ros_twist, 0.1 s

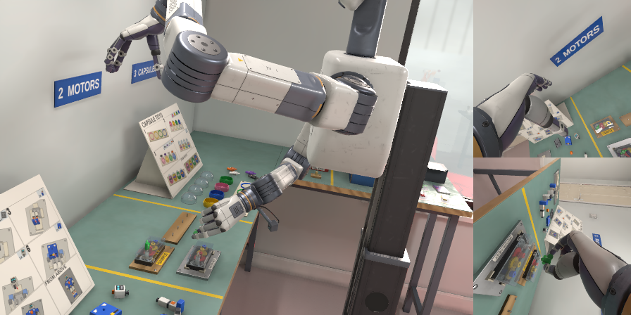R 378 80 100, 81 0 -59, 4 100 6, 11, tips 16 32 125, 15 71 125, 6 44 68, -10 42 61, -21 40 55. L 568 125 515, 0 0 -100, -100 0 0, 96, tips 15 12 123, 21 -106 124, 4 -106 125, -13 -107 122, -28 -104 102. Camera 133 1205 688, 14 -94 -30, -97 -19 13

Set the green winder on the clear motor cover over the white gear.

right_twist: {linear: {x: -0.046, y: 0.038, z: -0.080}, angular: {x: -0.07, y: -0.17, z: 0.04}}
right_gripper: {position: 0.000}
right_thumb: {thumb_x: 0.000, thumb_y: 0.000, thumb_z: 0.000}
right_index: {index_x: 0.000, index_y: 0.000, index_z: 0.000}
right_middle: {middle_x: 0.000, middle_y: 0.000, middle_z: 0.000}
right_ring: {ring_x: 0.000, ring_y: 0.000, ring_z: 0.000}
right_little: {little_x: 0.000, little_y: 0.000, little_z: 0.000}
left_twist: {linear: {x: 0.000, y: 0.000, z: 0.000}, angular: {x: 0.00, y: 0.00, z: 0.00}}
left_gripper: {position: 0.096}
left_thumb: {thumb_x: 0.000, thumb_y: 0.000, thumb_z: 0.000}
left_index: {index_x: 0.000, index_y: 0.000, index_z: 0.000}
left_middle: {middle_x: 0.000, middle_y: 0.000, middle_z: 0.000}
left_ring: {ring_x: 0.000, ring_y: 0.000, ring_z: 0.000}
left_little: {little_x: 0.000, little_y: 0.000, little_z: 0.000}
